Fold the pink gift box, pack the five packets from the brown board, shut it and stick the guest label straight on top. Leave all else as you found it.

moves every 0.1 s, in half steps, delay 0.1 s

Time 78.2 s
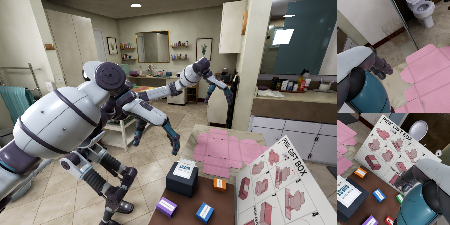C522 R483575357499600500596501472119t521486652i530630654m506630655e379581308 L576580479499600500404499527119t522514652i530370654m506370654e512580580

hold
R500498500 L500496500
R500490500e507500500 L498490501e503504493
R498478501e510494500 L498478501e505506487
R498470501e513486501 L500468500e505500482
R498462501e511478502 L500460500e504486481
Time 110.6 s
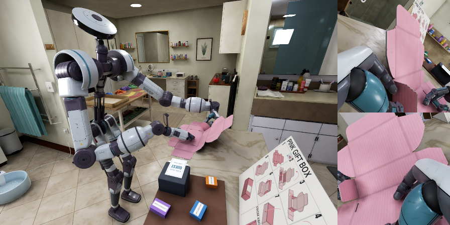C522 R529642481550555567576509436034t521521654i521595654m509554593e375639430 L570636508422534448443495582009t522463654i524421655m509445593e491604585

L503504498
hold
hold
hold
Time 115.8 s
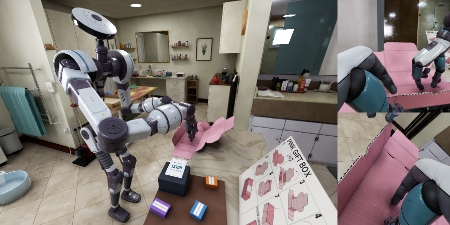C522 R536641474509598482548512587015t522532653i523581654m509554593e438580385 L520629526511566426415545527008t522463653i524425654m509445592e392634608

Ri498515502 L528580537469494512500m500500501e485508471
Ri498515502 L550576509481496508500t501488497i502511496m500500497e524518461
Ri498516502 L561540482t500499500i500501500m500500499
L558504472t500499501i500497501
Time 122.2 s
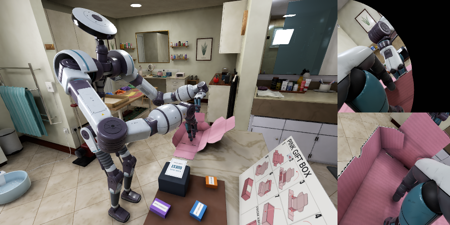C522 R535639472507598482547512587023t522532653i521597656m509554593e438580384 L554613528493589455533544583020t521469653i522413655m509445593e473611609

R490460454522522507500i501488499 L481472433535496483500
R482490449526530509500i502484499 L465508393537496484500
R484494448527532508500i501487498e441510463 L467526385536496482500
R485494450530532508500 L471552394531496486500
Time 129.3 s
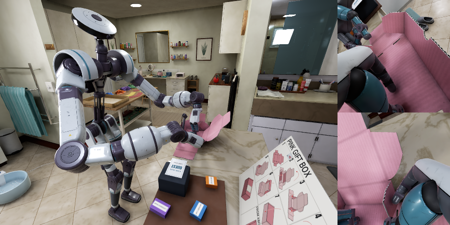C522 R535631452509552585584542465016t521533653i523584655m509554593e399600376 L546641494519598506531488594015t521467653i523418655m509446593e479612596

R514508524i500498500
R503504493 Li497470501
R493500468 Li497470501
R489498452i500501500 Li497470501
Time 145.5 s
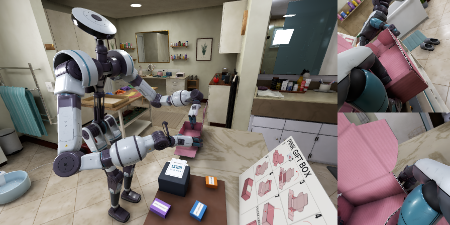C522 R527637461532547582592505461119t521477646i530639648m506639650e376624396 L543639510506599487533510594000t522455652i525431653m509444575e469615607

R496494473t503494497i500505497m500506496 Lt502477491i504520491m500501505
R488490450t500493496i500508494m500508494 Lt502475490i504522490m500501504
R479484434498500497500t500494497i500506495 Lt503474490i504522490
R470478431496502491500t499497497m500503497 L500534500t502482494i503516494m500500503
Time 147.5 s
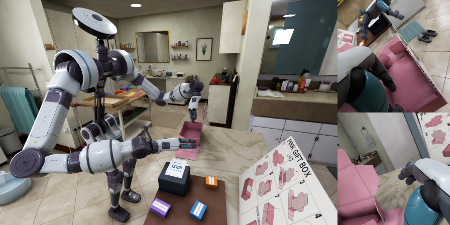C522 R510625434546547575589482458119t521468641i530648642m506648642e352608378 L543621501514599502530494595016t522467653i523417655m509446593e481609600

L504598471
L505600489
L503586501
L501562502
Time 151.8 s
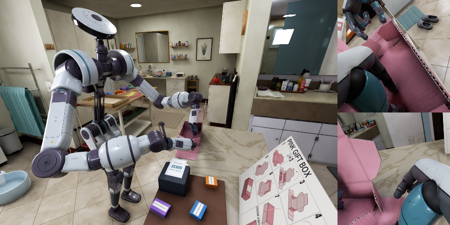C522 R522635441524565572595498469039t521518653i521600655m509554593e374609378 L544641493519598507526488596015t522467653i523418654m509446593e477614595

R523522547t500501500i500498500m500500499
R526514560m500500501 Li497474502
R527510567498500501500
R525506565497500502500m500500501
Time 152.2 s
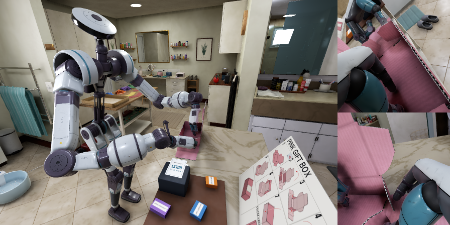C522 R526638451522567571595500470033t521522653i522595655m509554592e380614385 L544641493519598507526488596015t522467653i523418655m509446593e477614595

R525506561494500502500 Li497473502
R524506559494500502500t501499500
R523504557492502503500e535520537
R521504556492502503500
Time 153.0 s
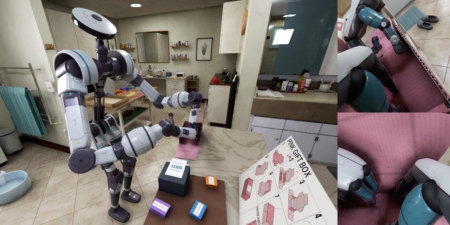C522 R532639472521572566595500469035t521520653i521596655m509554593e392622399 L544641493519598506526489596015t522467653i523417655m509446593e477614595

Ri500502499
hold
Li497472500
R505506497t500499499
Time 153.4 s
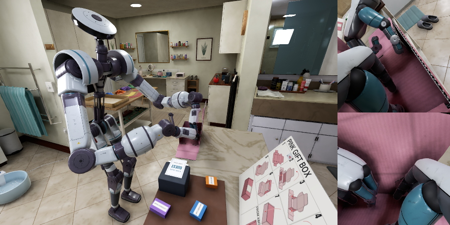C522 R532639472521572566595500469036t522519653i522596654m509554593e392622399 L544641493519598507526488596015t522467653i523417655m509446593e477614595

R505508497
Rt499500500
Rt499501500i500500501
Rt499505500i500496500m500500498
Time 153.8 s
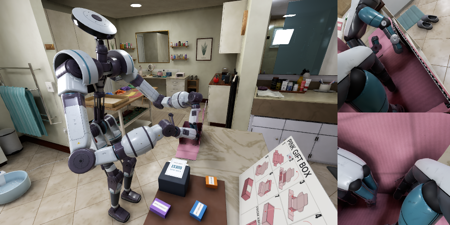C522 R532639471522572566595499469036t522519653i522597654m509554593e392622399 L544641493519598507526488596016t522467653i523416654m509446593e477614595

R503506498t500509500i501491500m500499496 Li497473502
hold
Rt500503500i500497500m500500496
Rt500498500i499502500m500500496
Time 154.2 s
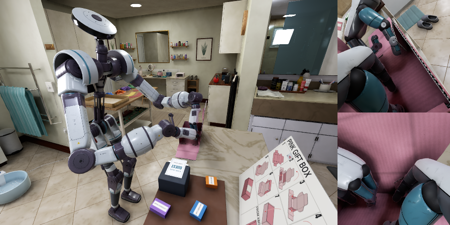C522 R532640471522572566595500469023t521528653i522589654m509554589e392622399 L544641493519598507526488596016t522467653i523417654m509446593e477614595

Rt500496500i499504500m500500496
R501504484t500495500i499505500m500500497
R491502448504500499500t500496500m500501500
R482500410509500499500t500497500i500503500m500501502 Li497474502
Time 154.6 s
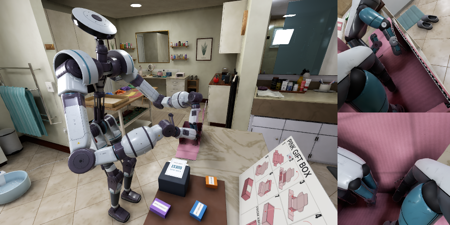C522 R532640470522572566595500469029t521524653i522592654m509554585e390621396 L544641494519598507526488596016t522467653i523416654m509446593e477614595

R473500390511500498500t500497500m500500503
R463498394508504494500t501508500i501492500m500500503
R445498414504514485500t501518498i502482498m500500501 Li497474502
R427498433503524476500t500500501i500501500m500500505e367506497
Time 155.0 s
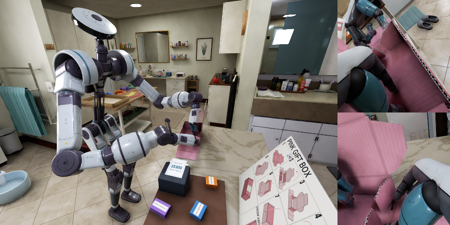C522 R525638450525567569595498467025t522526653i522589654m509554588e375616385 L544641493519598507527488596015t522467653i523418655m509446593e477614595

R437500458501522480500t499497501i499504501e390508506
R471500479500512490500t499498501i499503501e445502504 Li497472501
Rt501506499i501494499e489502502
Rt502518496i503482496m500500497
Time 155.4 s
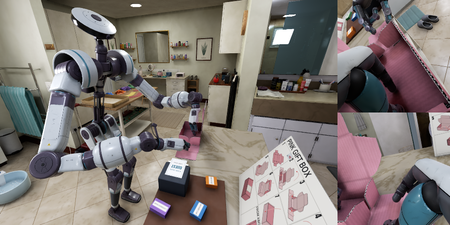C522 R515637443541564566589488457023t521528653i522589655m509554592e361616386 L544641494519598507526488596015t522467653i523417656m509446593e477614595

Rt500501500i500499500m500500501
Rt500502500i500499501m499500500
Rt499491502i499508502m500500502 L503502498500500500500
Li497472500
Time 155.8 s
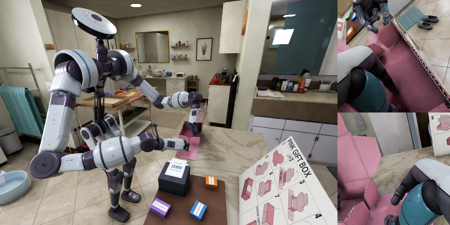C522 R516637443541563566589488457012t522536652i523582654m508554592e361617386 L544641493519598506526489596015t522467653i523417655m509446593e477614595

hold
Li502513500
Li502519500
Li503523499
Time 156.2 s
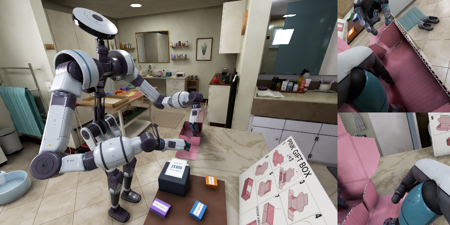C522 R517637442541563566589488457019t521531653i523585655m509554593e361617386 L544640492519598506527489596025t522467653i521399656m509446593e477614595

R484508491499506496500 L498516501503500501500i502516498
R459512475501516487500 L496534501507500500500i501507499
R433516466502522479500 L491538501508500502500
R422516461500526476500 L493538507
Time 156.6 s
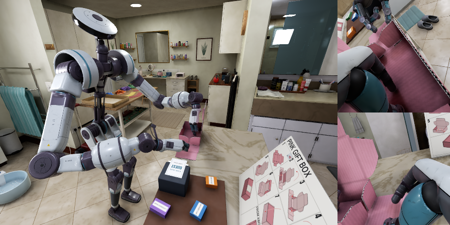C522 R514637440546562564587484453019t521531653i523585655m509554593e355618389 L544641492519598507527488596015t522467653i523418654m509446593e477614595

R429522457500528476500 Li500498501
R434534451501530473500
R449556455501526477500 Li499496502
R469582473500518486500 Li499496502
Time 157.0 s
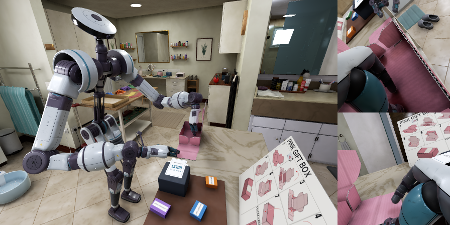C522 R500640431566552554573471438019t521530653i523585655m509554593e332626408 L544641492519598507526488596014t522467653i523419654m509446593e477614595

R494580502 Li499496502
R511558526 Li500496502
R518516536499498498500 Li499495502
R518478536493492497500 Li499494502
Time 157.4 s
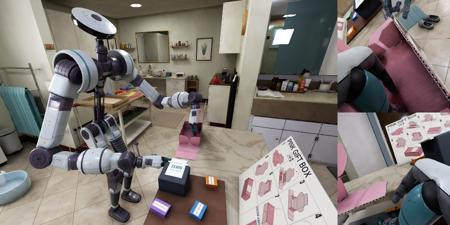C522 R497654431574547549566466433019t521530653i523585655m509554593e327631424 L544641492519598506526489596014t522467653i523420654m509446593e477614595

R516452523487484495500 Li499493502
R516440509482476491500 Li499493501
R517444500478470489500 L496540505i499493501
R519452499476466490500i499499500 Li499493501
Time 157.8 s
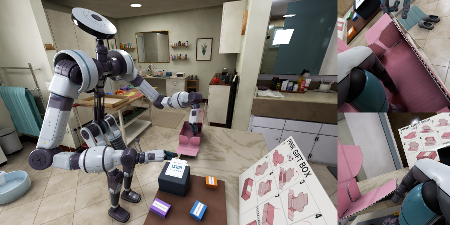C522 R499646435571548552570458442019t521530653i523586655m509554593e330628414 L544641492519598506526489596014t522467653i523418655m509446593e477614595

R521460502476466490500
R521464502478466489500 Li499491502
R522468507478466489500
R523470506476466490500 Li499490502
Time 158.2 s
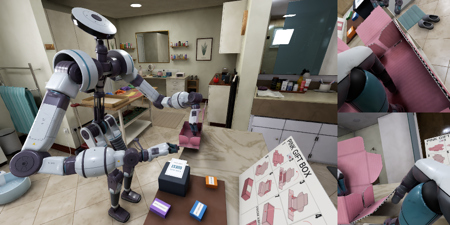C522 R502637436562552559577443470019t521530653i523584655m509554593e343608380 L544641492519598507526488596014t522467653i523419654m509446593e477614595

R526472506476466490500 Li499490502
R526474506476466490500i499501501e581410417 Li499489502
R527474508478466489500i500501500e578422437
R525476512476466490500e575432451
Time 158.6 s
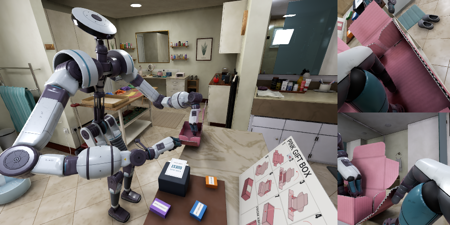C522 R506632438553558562576435497019t521530653i522585655m509554593e358592364 L544641492519598507526488596014t522467653i523419654m509446593e477614595

R528476512476466490500e577434457 Li499488502
R529478517476466490500
R531480517476466490500
R532480519476466490500i499502500
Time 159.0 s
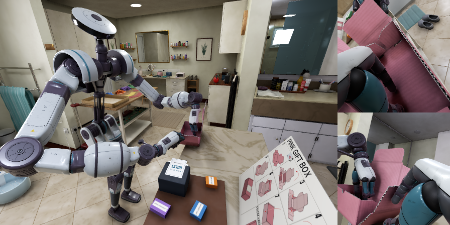C522 R509627441545563563569431521019t521530653i523584655m509554593e369583359 L544641492519598507526488596015t522467653i523418654m509446593e477614595

R534482521476466490500 Li499488503
R535484522476466490500
R535486527474468491500 Li499487503
R538488527474468491500
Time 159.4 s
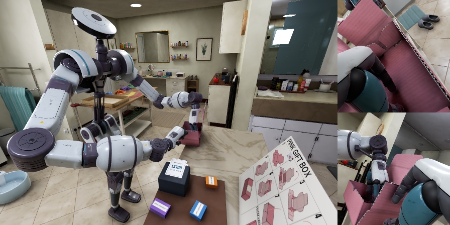C522 R515624445535571561553431550019t521530653i523585654m509554593e389571355 L544641492519598507526488596015t522467653i523418655m509446593e477614595

R539490532475468488500i500501501 L496540505
R539492532476466490500 Li499486502
R539500539477470491500
R538510544480474492500
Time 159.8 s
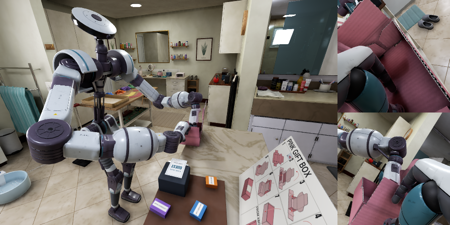C522 R521622451528578556534438571019t521530653i523585655m509554593e406565358 L544641493519598507526488596015t522467653i523418655m509446593e477614595

R530526547485482496500i499501500 Li499485501
R523538540i499502500
R516542530488498504500
R511540519477502509500
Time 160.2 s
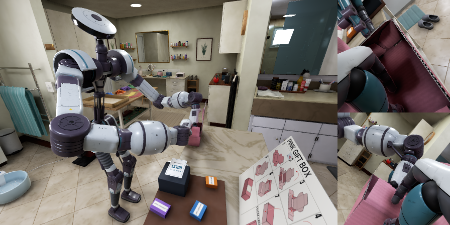C522 R526625459525582552524443579019t521530653i523584655m509554593e414565361 L544641493519598507526488596015t522467653i523417654m509446593e477614595

R509528516465502512500
R507528514460500513500
R507524510462500512500t500504500i500499500
R505522504465500512500i501495499
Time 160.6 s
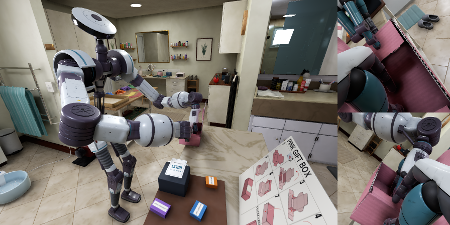C522 R527633462519593531528464589020t521530653i522587655m509554593e428548364 L544641493519598507526488596015t522467653i523417654m509446593e477614595

R504518495468500510500t500506499i501491499m500500498 Li499486503
R502516492468500510500i501492499m500500497
R502512492477500509500t500504499m500500497
R504504495486500505500t500504499i501494499m500500498
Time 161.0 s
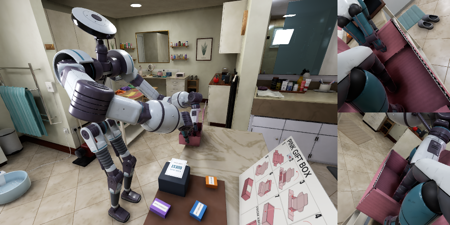C522 R526636461513598513530483594012t521536653i523583655m509554591e437534367 L544641493519598507526488596015t522467653i523417655m509446593e477614595

Rt500504499i501493498m500500498
R502504496498500501500t500504499i501493498m500500498
Rt500504499i501492498m500500498
Rt500504499i501491498
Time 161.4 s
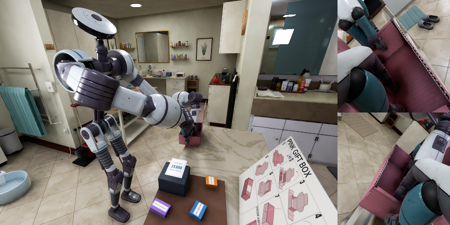C522 R526636460511599507530490595006t522541651i523581654m509554588e440529369 L544641493519598506526489596015t522467653i523417655m509446593e477614595

R504504499m500500498 L504504499500500500500
Rt501504500i502490498
R503502498t501506499i502490498
Rt501508498i502490498m500500499 Li499498500
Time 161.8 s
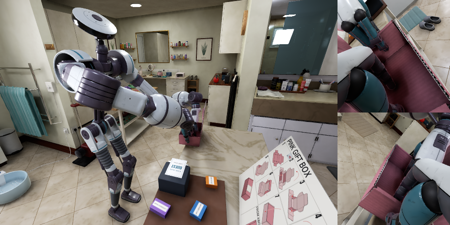C522 R526636460511599507530490595004t522542651i524578654m509554586e440529369 L544640493519598505526490596020t522467653i522407657m509446593e477614596

Rt500511497i501488497 L499508498i500501500
Rt500512497i501487497m500500499 L497514499i500504499
R502504499t501513496i502486496m500500499 L496530501508500502500i500505499
R501502497t501514496i502485496m500501498 L492542503511500502500i500506499
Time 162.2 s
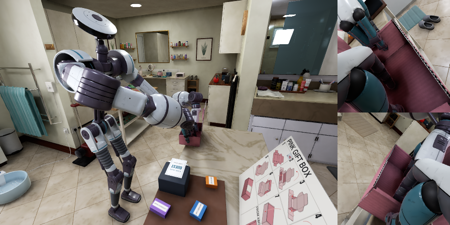C522 R526636460511599507530490595004t522542652i524577654m509554585e440528369 L544640492519598506526489596020t522467653i522407657m509446593e477614595

Rt501516495i503483495 L495544506i501507499
R503504498t501516495i503482494 Li501508499
Rt501517495i503480494m500500499 Li501509499
R504504499500500500500i503479493 Li501509499
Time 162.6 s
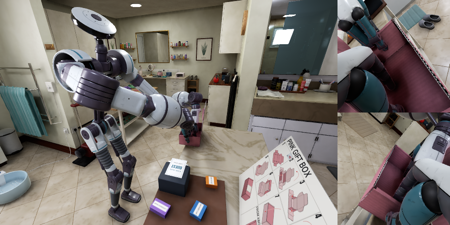C522 R526636459511599507530489595003t522543652i524577655m509555583e440529369 L544641491519598506525489596019t522467653i522410655m509446593e477614595

Rt502519494m500500499 Li502510499
Rt502520493i504478492m500500499 Li502512499
Li502512499
Rt502521492i504476491m500500499 Li502513499
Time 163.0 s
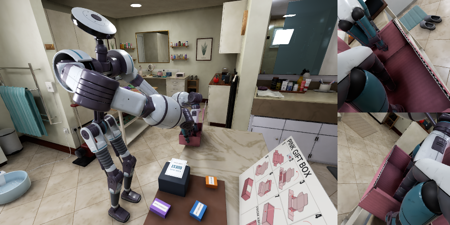C522 R526636460512599508530489595002t522543652i524577655m509555581e440529369 L544641491519598505525490596018t522467653i522413655m509446593e477614595

Li502513498
Rt502523491i504475490m500500498 Li502514498
Rt503524491i505474490 L497542514
Ri505473489 Li502515498
hold
R503504501t502525490i504472489m500501499 Li503516497
hold
Li503517497
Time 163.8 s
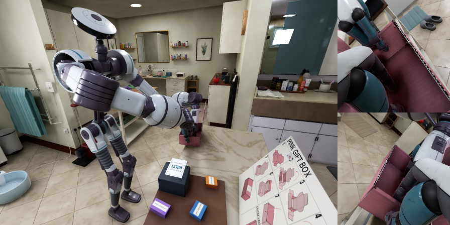C522 R526636460512599508530489595002t522544652i524576655m509556579e440529369 L543641491519598505525490596017t522467653i522414655m509446593e477614595

hold
hold
Li502513497
hold
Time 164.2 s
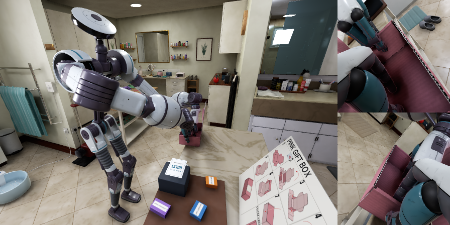C522 R526636460512599508530489595003t522544652i524577655m509556579e440529369 L543641491519598505525490596014t522467653i523419655m509446593e477614595

Li502510498
hold
Li501507499
Li501505500
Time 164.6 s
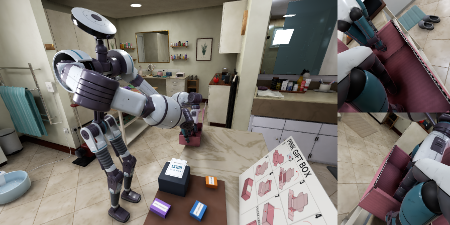C522 R526636460512599508530489595002t522544652i524577655m509556579e440529369 L543641491519598506526489596012t522467653i524423653m509446593e477614595

Li501503500
Li500501501
Li500499501
Li500497501
Li499495502
Li499493502
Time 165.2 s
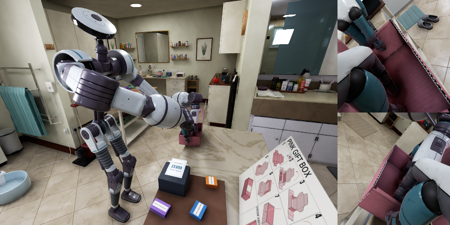C522 R526636460512599508530489595003t522544652i524576655m509556579e440529369 L543641492519598507526488596012t522467653i524424653m509446593e477614595

Li499492502
Li499490502
Li499489503
Li499489503
Li498488503
R504504502 Li498486503
R503504505 Li498485504
Li498484504
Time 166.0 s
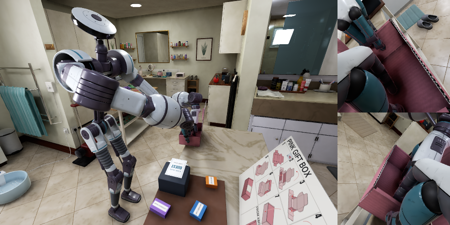C522 R526636460512599507530489595003t522543652i524576655m509556579e440529369 L543641492519598508526488596012t522467653i524422653m509446593e477614595

Li498483504
Rt503526490i504475490 Li498482503
Li498481503
Rt503524491i504477491 Li498480503
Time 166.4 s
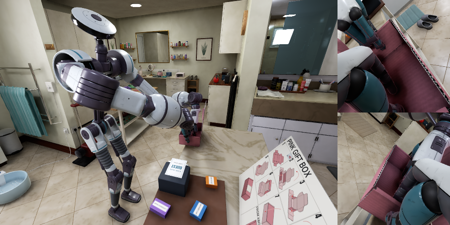C522 R526636460512599507530489595002t522543652i524574654m509556579e440529369 L543641492519598508526488596012t522467653i523422654m509446593e477614595

R505512504t502520493i503482494 Li498479503
R503520505t502517494i502486495 Li497478503
R502528503t502515495i502488496 Li497477503
R502536503t502514496i502489497 Li497476502
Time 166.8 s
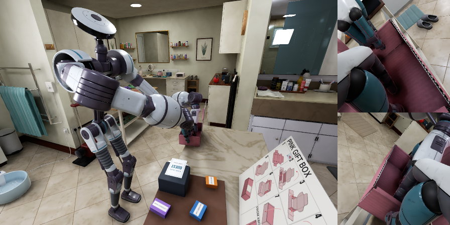C522 R526636460512599507530489595002t522543652i524573654m509556579e440529369 L543641492519598508526487596013t522467653i523421654m509446593e477613595

R504542502t501512496i502488496 Li497476502
R504544502t501512497i502488497 Li497475502
R503536501t502512497i502489497 Li497475502
Rt501512497 Li497475502
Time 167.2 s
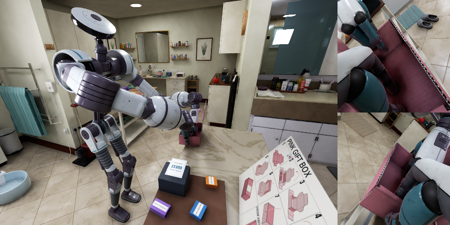C522 R526639460513599507530489595005t521540653i524573654m509556577e441531370 L543641493519598508526487596014t522467653i523420654m509446593e477613595

Li497474502
hold
Ri501490497 Li497474502
R502528499t502518495i502485495 Li497473502
R503518498t503527490i504476490
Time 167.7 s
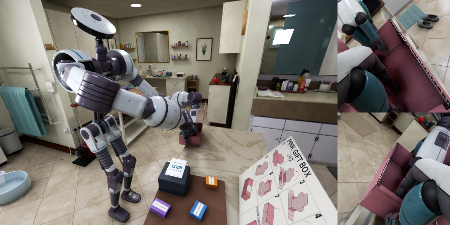C522 R526639460512599507530489595005t521540653i524573654m509557576e441531370 L543641493519598507526488596014t522467653i523419654m509446593e477614595

R503508498t503528490
R503498498t503529490i504475490 Li497472502
R502490499
Li497471502
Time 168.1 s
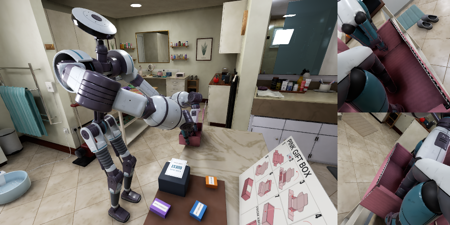C522 R526638460512599507530490595003t521541653i524572654m509557577e441530370 L543641493519598507526488596014t522467653i523419654m509446593e477614595

hold
Rt504529489
Li497470502
hold
R504496502
hold
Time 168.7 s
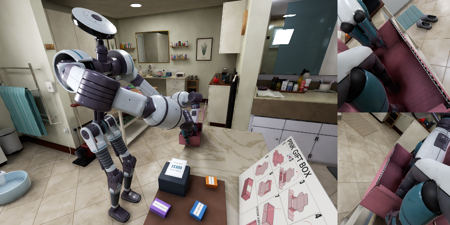C522 R526638460512599507530490595000t521543653i525567653m509556579e440530369 L543641493519598508526487596014t522467653i523418654m509446593e477613595

hold
R504502502t503526490i503483493
R504510502t503522492i503487495
R504516502t503520493i502489496
R504524502t502518494i501491497
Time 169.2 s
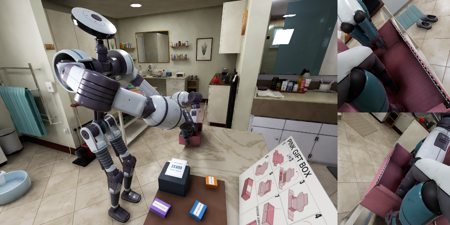C522 R526638460512599507530490595000t521543653i526567653m509556578e440530370 L543641493519598508526487596015t522467653i523418654m509446593e477613595

R504530502t502516495i501492497 Li497470502
R504536502t501515496
Rt501514496
Ri501493498 Li497470501
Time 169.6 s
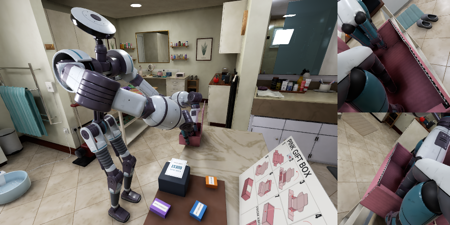C522 R526639460513599507530490595000t521542653i525566653m509557577e441530370 L543641493519598508526487596015t522467653i523418655m509446593e477613595

Ri501494498
Rt502514496 Li497469501
hold
R502520499 L501536494
R498502497504498502500i500495498 L499528496507494503500
R503494486 L506522484i497468501
